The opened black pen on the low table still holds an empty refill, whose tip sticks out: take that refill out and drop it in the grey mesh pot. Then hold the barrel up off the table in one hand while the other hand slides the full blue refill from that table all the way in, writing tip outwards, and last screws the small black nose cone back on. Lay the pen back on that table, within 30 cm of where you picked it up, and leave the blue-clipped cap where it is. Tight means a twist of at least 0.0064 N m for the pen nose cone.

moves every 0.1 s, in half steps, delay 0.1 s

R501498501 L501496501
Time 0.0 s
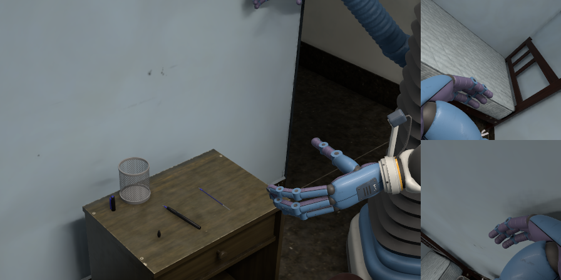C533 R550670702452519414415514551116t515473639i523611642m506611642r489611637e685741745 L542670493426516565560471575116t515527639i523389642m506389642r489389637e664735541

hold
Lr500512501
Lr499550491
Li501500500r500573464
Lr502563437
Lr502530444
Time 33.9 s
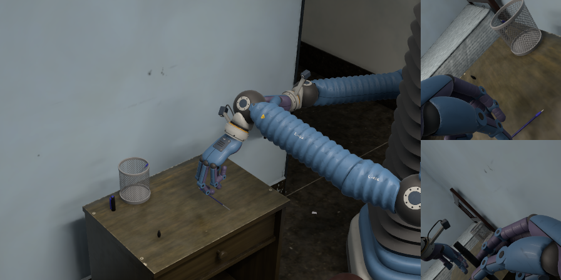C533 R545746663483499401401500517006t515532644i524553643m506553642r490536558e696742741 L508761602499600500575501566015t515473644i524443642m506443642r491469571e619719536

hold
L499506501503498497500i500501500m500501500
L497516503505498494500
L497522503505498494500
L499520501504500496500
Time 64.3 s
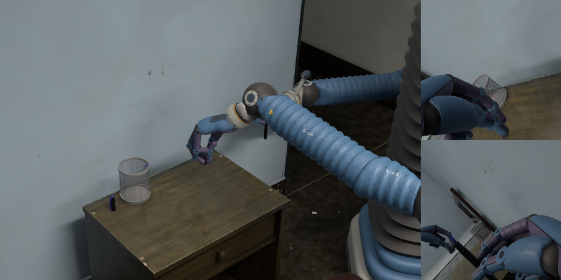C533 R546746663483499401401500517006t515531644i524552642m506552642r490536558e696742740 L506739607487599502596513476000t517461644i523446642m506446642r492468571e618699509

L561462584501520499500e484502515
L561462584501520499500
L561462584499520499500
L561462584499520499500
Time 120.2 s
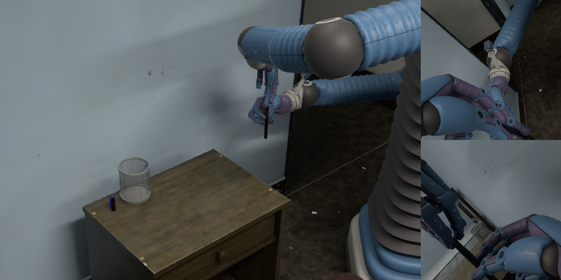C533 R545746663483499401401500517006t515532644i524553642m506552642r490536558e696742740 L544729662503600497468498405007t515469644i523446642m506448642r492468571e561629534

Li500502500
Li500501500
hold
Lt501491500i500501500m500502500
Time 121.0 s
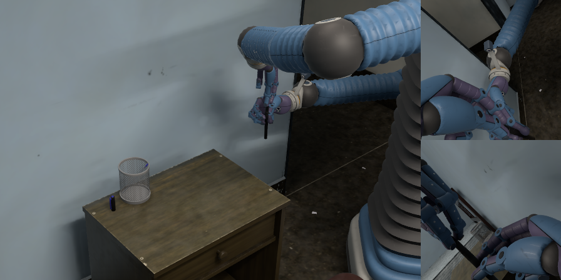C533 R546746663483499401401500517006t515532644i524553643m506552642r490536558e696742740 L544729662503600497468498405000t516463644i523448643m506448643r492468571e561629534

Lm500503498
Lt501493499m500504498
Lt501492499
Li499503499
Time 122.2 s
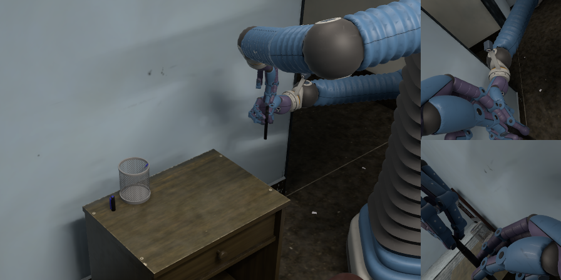C533 R546746663483499401401500517006t515532644i524552643m506553642r490536558e696742740 L544729662503600497468498405000t517458644i524445643m506445642r492468571e561629533

hold
hold
hold
L501498499500506500500
L500498497500512500500
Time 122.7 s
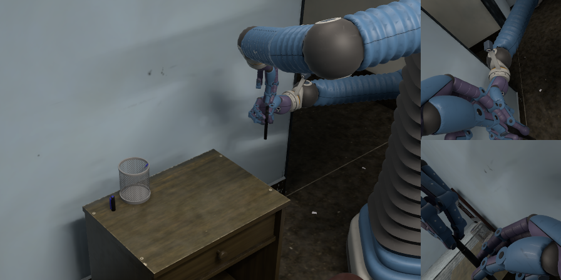C533 R546746663483499401401500517006t515532644i524552643m506553642r490536558e696742740 L544729662503600497467498406000t517458644i523445643m506446643r492468571e561629534

L500498497500520500500
L499496499500526500500
L497496500501532499500e494518519
L497496500501538499500
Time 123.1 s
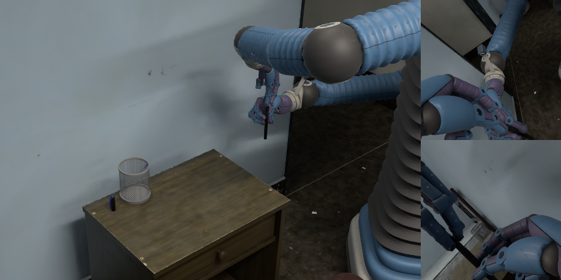C533 R545746663483499401401500517006t515532644i524553643m506553642r490536558e696742740 L543729661502600497453498412000t517458644i524445643m506446643r492468571e561632535

L497498500500540500500
L499496501500540500500
L499498501499540499500e488512536
L500498503500540497500
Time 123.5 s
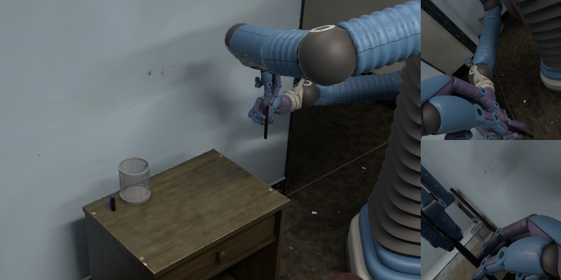C533 R545746663483499401401500517006t515532644i524553643m506553642r490536558e696742741 L543729661502600497430500429000t517458644i524445643m506446643r492468571e559636541

L499496504501540499500
L500498503500540500500e487506540
L500498503500540500500
L500496503500540500500
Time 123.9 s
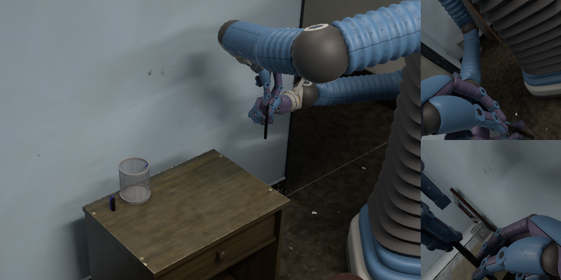C533 R546746663483499401401500517006t515532644i524553643m506553642r490536558e696742740 L542729662502600498414501449000t517458644i524445643m506446643r492468571e557637546

L502498504499540499500e487502543
L500496503499538499500
L500496503501540499500
L500498503501540499500e489498541
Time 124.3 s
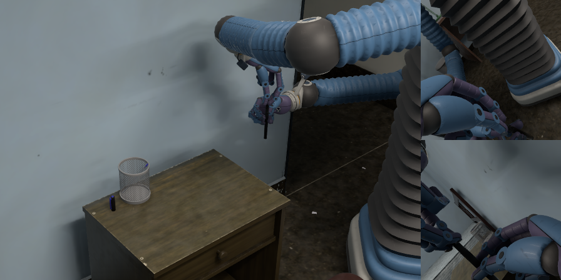C533 R545746664483499401401500517006t515532644i524553643m506553642r490536558e696742740 L542729662503600497402502478000t517458644i524444643m506446642r492468571e555637555

L502498504500540500500
L502496504500540500500
L502496504500540500500
L500496503500540500500e491494538
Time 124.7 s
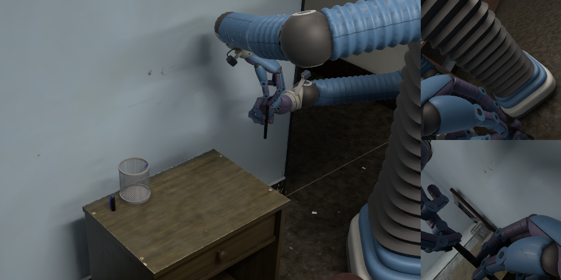C533 R546746664483499401401500517006t515532644i524552643m506553642r490536558e696742740 L542729663503600498400503504000t517458644i524444643m506447642r492468571e553636561

L503496503500540500500
L501496501500540500500
L503498503500540500500t499502500e494492536
L503498503500540500500t499503500
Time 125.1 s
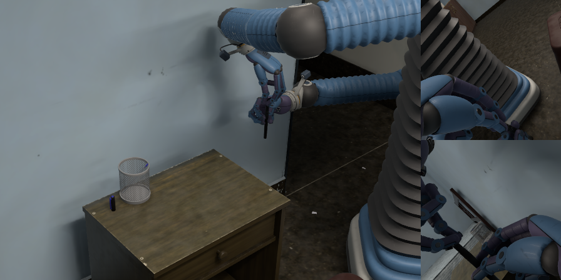C533 R546746664483499401401500517006t515532644i524553643m506553642r490536558e696742741 L542729664502600497407503536000t517457644i524444643m506447642r492468571e551634570

L503496503501540499500
L504498501500540497500m500499500e495492531
L504496501500538500500t499499499
L503496503500540500500t500497499m500498501
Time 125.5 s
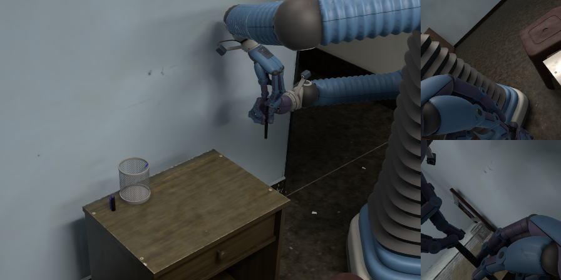C533 R546746664483499401401500517006t515532644i524553643m506552642r490536558e696742740 L543729664503600497421504561000t517460644i523445643m506448641r492468571e550631575

L504498501500540500500
L504498501501540499500e497488524
L504496501501540499500
L504496501500538500500
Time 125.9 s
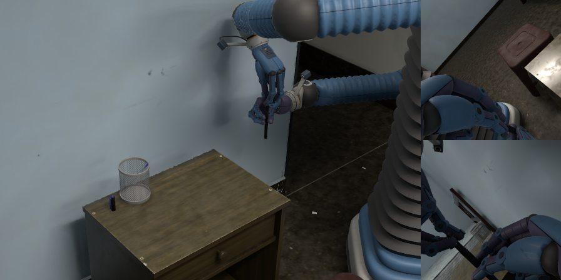C533 R546746664483499401401500517006t515532644i524553643m506552642r490536558e696742740 L543729665503600497438504579000t517460643i523445643m506448642r492468571e550630579

L503496500500534500500
L503496500500530500500
L504496498500524500500
L504498498500518500500
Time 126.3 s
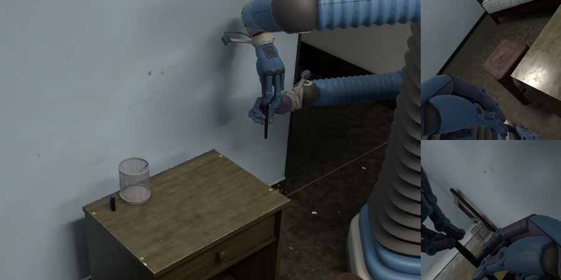C533 R546746664483499401401500517006t515532644i524553643m506552642r490536558e696742740 L544729665502600497462504593000t517459643i523445643m506448642r492468571e549627582

hold
hold
L501496499
hold
hold
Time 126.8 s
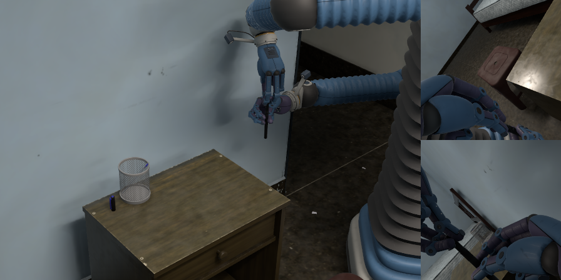C533 R546746664483499401401500517006t515532644i524553643m506552642r490536558e696742740 L544729665502600496468504594000t517459643i523445643m506448642r492468571e549626582

Lt498507501i499498500m500498500
Lm499498500
Li499498500
Lt499507501i500498500m499498500
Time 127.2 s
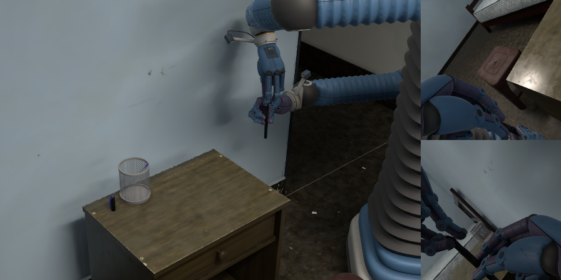C533 R546746664483499401401500517006t515532644i524553643m506552642r490536558e696742740 L544729665502600496467504594005t515465644i523442643m505447641r492468571e549626582

Lt500504500m500498500
Li501498500m501498500
Li501498500m501498500
Lt500499500m501498500
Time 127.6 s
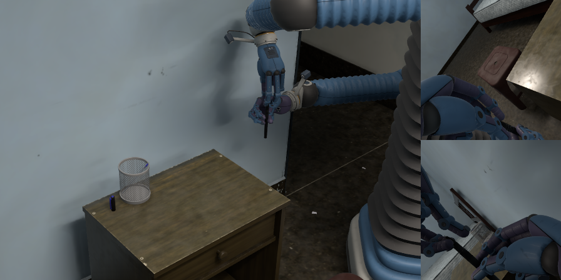C533 R546746664483499401401500517006t515532644i524553643m506552642r490536558e696742740 L544729665502600496467504594012t515469644i523439643m505445641r492468571e549626582

Lm501498500
Li500501500m501498500
Lm500498500
Lm499498500
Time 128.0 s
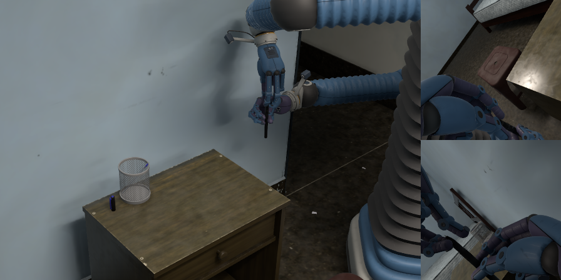C533 R546746664483499401401500517006t515532644i524553643m506552642r490536558e696742741 L544729665502600496467504594012t515468644i524439643m506443641r492468571e549626582

Li500501500m499497500
L503496497t500507500i500502499m500499501e500496500
L504496493t500508500i500501499m501499501e500496497
L504496490e500498494
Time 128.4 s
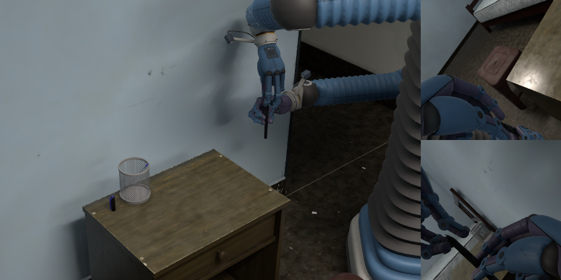C533 R546746664483499401401500517006t515532644i524553643m506552642r490536558e696742740 L544729665502600496467504594017t515473644i524441642m506441642r492468571e549626582

hold
L501496499500492500500
L500496500500474500500
L500498497501454501500
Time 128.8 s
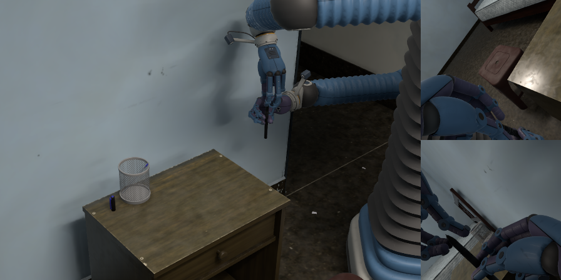C533 R546746664483499401401500517006t515532644i524553643m506552642r490536558e696742741 L544729664502600496464504593019t515475644i524441642m506441642r492468571e549626581

L498498496500438503500e505526474
L498498496499430501500
L500496497499428501500e506526467
L500498494499426501500
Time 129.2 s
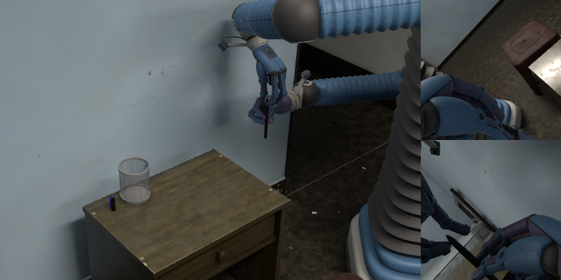C533 R545746664483499401401500517006t515532644i524553643m506552642r490536558e696742741 L544729664502600497427504568019t515475644i524441642m506441642r492468571e550630576

L500496494499426501500e510520452
L500496494500426503500
L498496496500426503500
L501500496499426501500e514518444
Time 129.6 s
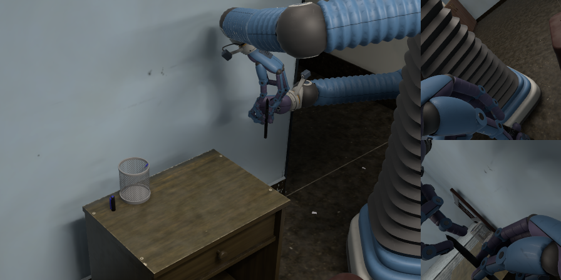C533 R546746664483499401401500517006t515532644i524553643m506552642r490536558e696742740 L543729663502600497401503515019t515475644i524441642m506441642r492468571e552636563

L501498496499428501500
L501494496500428503500e518508437
L503496494500426503500
L503496494500426503500e520502434
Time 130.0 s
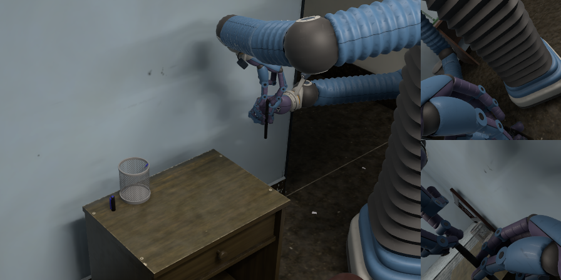C533 R545746664483499401401500517006t515532644i524553643m506552642r490536558e696742740 L543729662502600496407501463019t515475644i524441642m506441642r492468571e556637551

L504500496500428503500
L504498496500428503500e519492441
L506496497500426503500
L504496498500426503500e517476453
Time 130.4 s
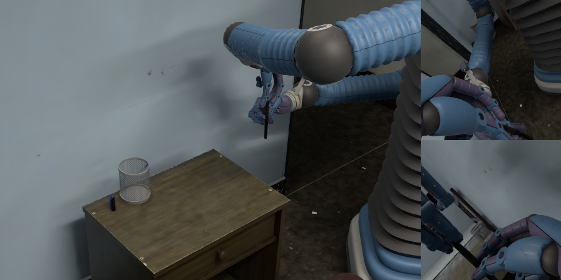C533 R546746663483499401401500517006t515532644i524553643m506552642r490536558e696742741 L544729662503600496439499421019t515475644i524441642m506441642r492468571e560635538

L504496498500428503500
L504496498499432504500
L507498498497436503500e500448489
L506496500499440501500
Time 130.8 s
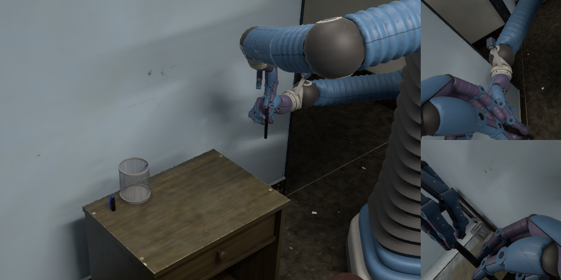C533 R546746663483499401401500517006t515532644i524553643m506552642r490536558e696742740 L544729661502600496484497401019t515475644i524441642m506441642r492468571e561625533

L507496501500444503500e503482491
L507498501500446503500e516542474
L506498500499444501500e527584462
L503496500499438501500
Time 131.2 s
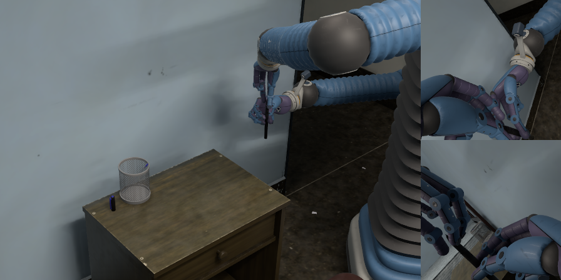C533 R546746663483499401401500517006t515532644i524553643m506552642r490536558e696742740 L545729661503600497523496403019t515475644i524441642m506441642r492468571e564630528

Rm500493497 L504496501499432504500
L504496504499428504500
L503498503499426504500
L502498504497424503500e505566524
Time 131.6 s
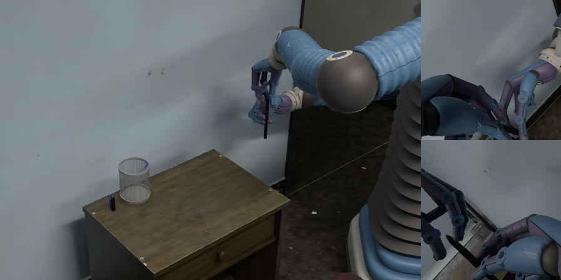C533 R546746663483499401401500517006t515532644i524553643m506553642r490536558e696742740 L545729662503600497567496426019t515475644i524441642m506441642r492468571e568646526

L504498504497424503500
L504498504497426503500e493550546
L504498504497430503500
L502496504496440504500
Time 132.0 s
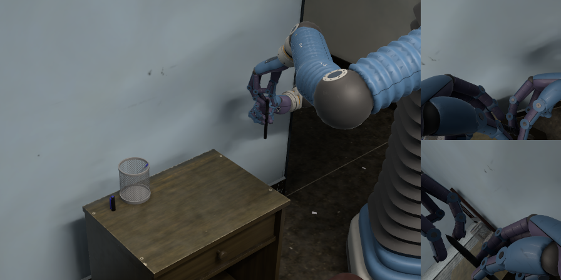C533 R546746663483499401401500517006t515532644i524553643m506553642r490536558e696742740 L546729662503600498595497470019t515475644i524441642m506441642r492468571e568656533

L503498503496452502500
L503498503497474500500e492514529
hold
hold
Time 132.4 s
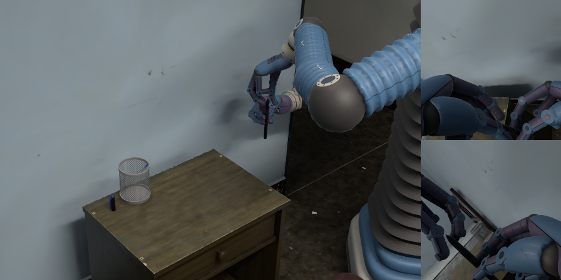C533 R546746664483499401401500517006t515532644i524553643m506553642r490536558e696742741 L546729663503600498600497492019t515475644i524441642m506441642r492468571e567661538

L503498500499500501500
hold
hold
hold
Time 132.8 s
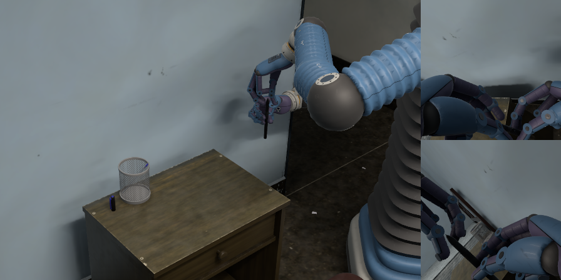C533 R546746664483499401401500517006t515532644i524553643m506553642r490536558e696742741 L546729663502600497600498492019t515475644i524441642m506441642r492468571e567660539

hold
L501496499503500500500
L500496497506498500500
L500498497511496500500
L500498497516496501500
L500498494521494504500
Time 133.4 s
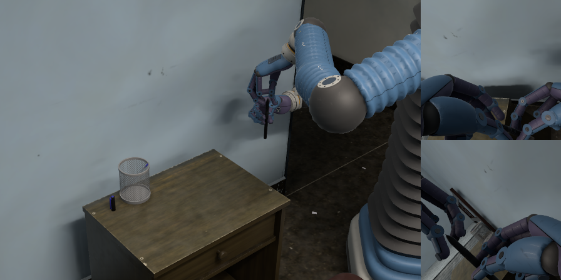C533 R546746663483499401401500517006t515532644i524553643m506553642r490536558e696742741 L546729663502600503600498493019t515475644i524441642m506441642r492468571e569662535

L498498493527492503500
L500500492531492502500e539522449
L501500490535492500500
L501500490537490502500
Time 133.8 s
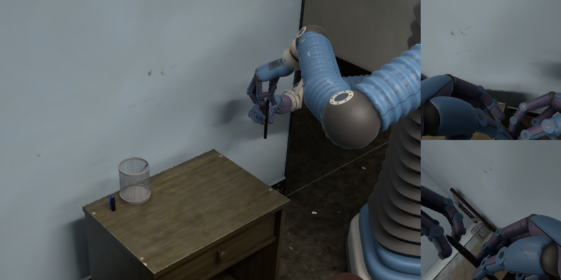C533 R546746663483499401401500517006t515532644i524553643m506553642r490536558e696742740 L545729662500598522600500498019t515475644i524441642m506441642r492468571e577666525

L503504491537490502500e551532449
L501504493537490502500e551530452
L503506491537490502500
L504506493537490504500
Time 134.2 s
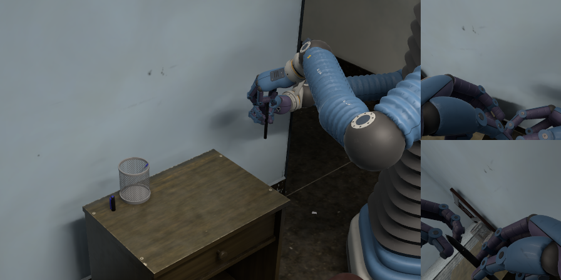C533 R546746663483499401401500517006t515532644i524553643m506553642r490536558e696742740 L545730662497588547600500506019t515475644i524441642m506441642r492468571e588673515

L505508494537490504500
L503508494537490504500e560542468
L503508494537490504500e559542473
L503510494537490507500e564548478
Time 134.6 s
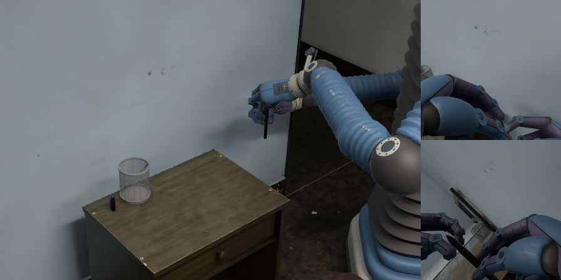C533 R546746663483499401401500517006t515532644i524553643m506553642r490536558e696742740 L545731662492575565599501512019t515475644i524441642m506441642r492468571e597679510

L504510496537490507500
L504510496537490507500
L504512496537488507500
L506514497536488509500e584572504
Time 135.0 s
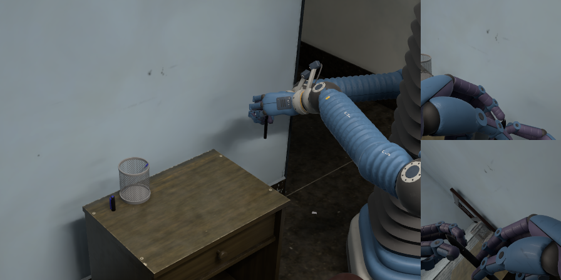C533 R546746663483499401401500517006t515532644i524553643m506553642r490536558e696742740 L545732661483553583598501520019t515475644i524440642m506441642r492468571e615693506

L507514498536490509500e587574513
L504514498537490510500e596582524
L504514501536490512500e607590537
L503514500533490512500e608588546
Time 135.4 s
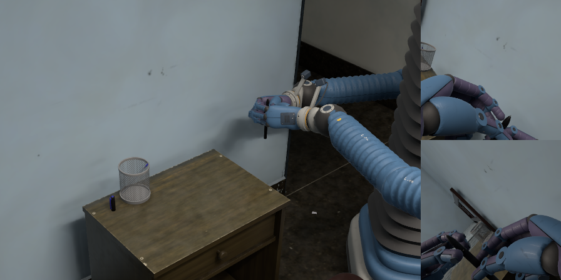C533 R546746663483499401401500517006t515532644i524553643m506553642r490536558e696742741 L545734661474529592596501527019t515475644i524440642m506441642r492468571e634709509

L503510503530490509500e612586558
L504508504527492509500e631594579
L503504506523492508500e648598605
L503510500517492505500e647588615
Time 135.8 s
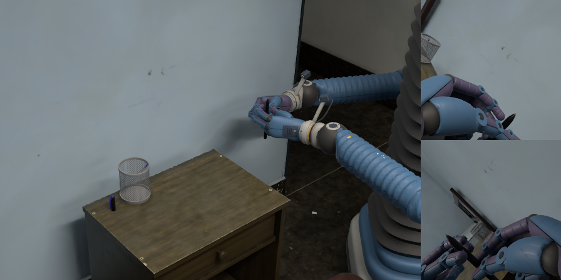C533 R545746663483499401401500517006t515532644i524553643m506553642r490536558e696742740 L546736661468508595595501532019t515475644i524440642m506441642r492468571e659727524

L501506496510494504500e599554582
hold
hold
hold
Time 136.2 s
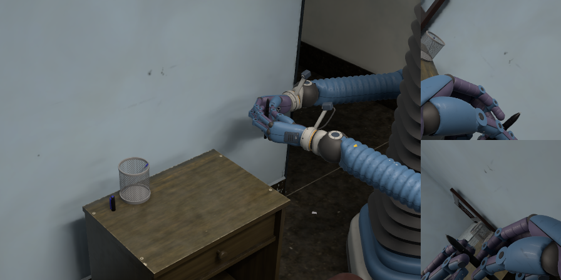C533 R546746664483499401401500517006t515532644i524553643m506553642r490536558e696742740 L545737661465502594594501535019t515475644i524440642m506441642r492468571e671733534

hold
hold
hold
L503496503
hold
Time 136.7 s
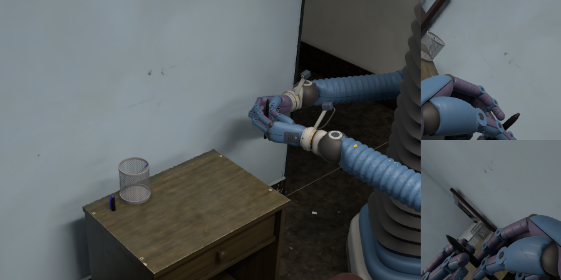C533 R546746663483499401401500517006t515532644i524553643m506553642r490536558e696742740 L546737661465502594594501535019t515475644i524440642m506441642r492468571e671733534

Ri499492497m499492496
L501498501
hold
hold
Lt500496500i500504500m500503500
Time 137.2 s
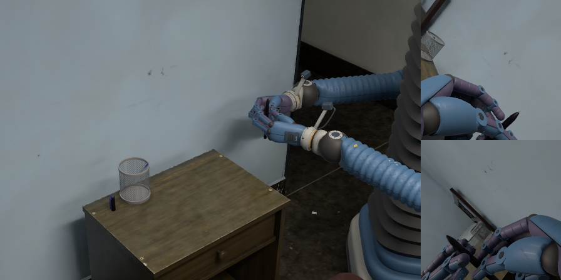C533 R546746663483499401401500517006t515532644i525553643m506553642r490536558e696742740 L546737661465502594594501535019t515475644i524440642m506441642r492468571e672734534

Lt500495500i500505500m500505500
Li500505500m500505500
Lt500496500i500506500m500505500
Lt500496499i500505500m500505500
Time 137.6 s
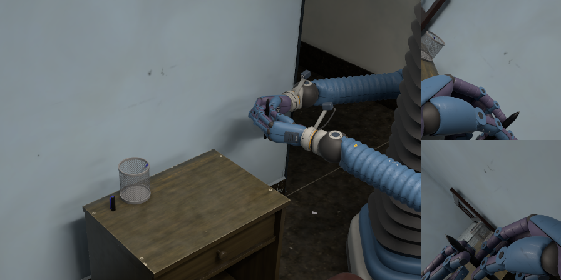C533 R546746663483499401401500517006t515532644i525553643m506553642r490536558e696742740 L546737661465502594594501535010t515471644i524446643m506446642r492468571e672734534

Lt500501500i500503500m500501500
L501496501t500497500i499501499m500501499r500500499
Lt500494500i499503498m500503498r500500496
Lt500492500i499502498
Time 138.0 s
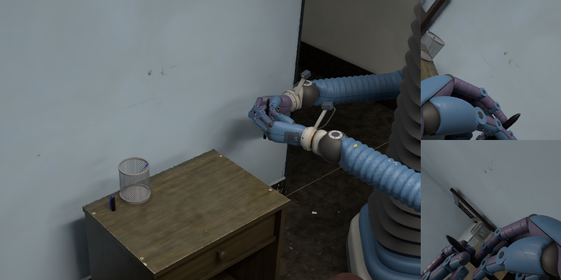C533 R546746663483499401401500517006t515532644i525552643m506553642r490536558e696742740 L546737661465502594594501535008t515470644i524447642m507447642r492468569e671734534

Li499504499r500500496
Li499504499m499504498r500500496
Lt501494500
Lr500499496
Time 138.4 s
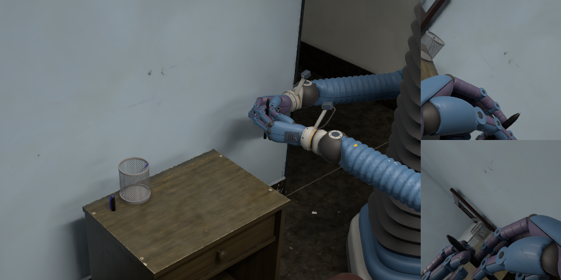C533 R546746663483499401401500517006t515532644i525552643m506553642r490536558e696742740 L546737661465502594594501535007t515469644i524448643m506447642r492468564e671734534

hold
Rt503515499
L501498499r499499498
hold
